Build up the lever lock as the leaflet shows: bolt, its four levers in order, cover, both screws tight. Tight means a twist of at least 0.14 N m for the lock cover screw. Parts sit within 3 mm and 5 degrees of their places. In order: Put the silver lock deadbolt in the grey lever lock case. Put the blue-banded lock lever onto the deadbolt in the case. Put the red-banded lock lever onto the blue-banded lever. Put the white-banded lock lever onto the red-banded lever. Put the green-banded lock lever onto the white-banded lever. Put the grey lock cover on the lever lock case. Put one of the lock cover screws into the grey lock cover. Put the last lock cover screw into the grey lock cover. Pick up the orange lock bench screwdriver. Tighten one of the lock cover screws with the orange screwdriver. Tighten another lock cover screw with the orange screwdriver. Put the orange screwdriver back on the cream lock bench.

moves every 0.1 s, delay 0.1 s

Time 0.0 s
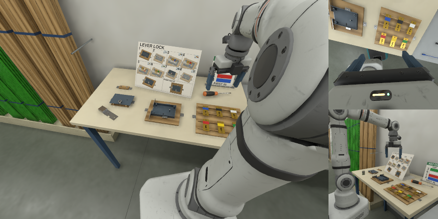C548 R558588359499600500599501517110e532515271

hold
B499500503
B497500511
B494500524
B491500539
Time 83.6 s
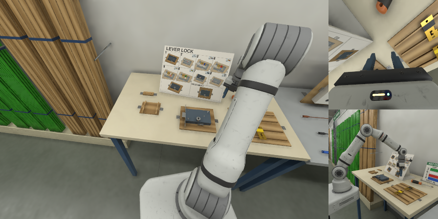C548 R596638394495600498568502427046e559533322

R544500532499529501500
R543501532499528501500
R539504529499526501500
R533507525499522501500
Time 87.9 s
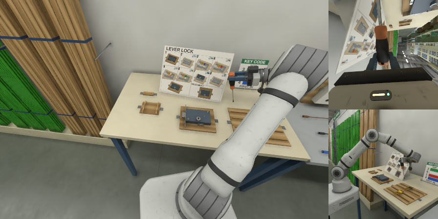C548 R585603402411522539460501408032e582544321

R483513492511511521500
R488516495508507514500
R494515497504503507500
R498514499
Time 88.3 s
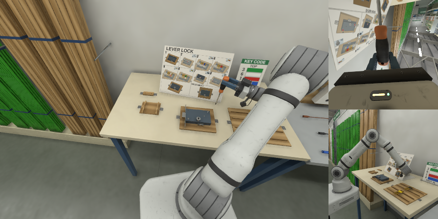C548 R578606399416489554446500416032e583546322

R500511500
R500509500
R499507500
hold
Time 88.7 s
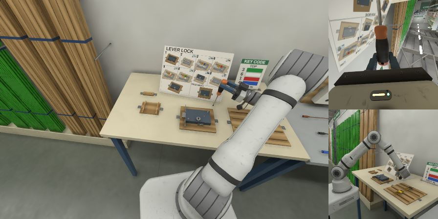C548 R577611399418484554445501417032e585548325

hold
R499505501499500499508
R500503501498500499500
R500504501497500497500
R501504500495500493500
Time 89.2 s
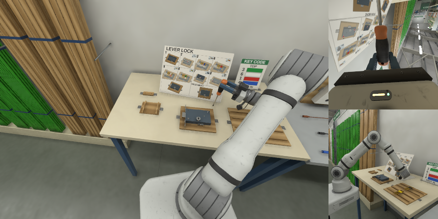C548 R577610399418484554445501417032e585548324

R502506499491500487500
R503507499488500483500
R503508499486500480508
R504508499486500478500
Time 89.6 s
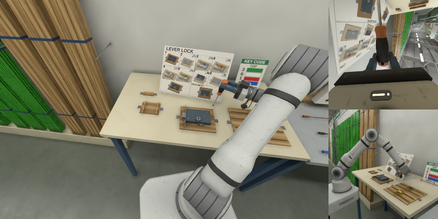C548 R578611398416502555445500416034e582543320

R504507498485500477500
R505507498486501477500
R505507498486501477500
R505507498486500477500
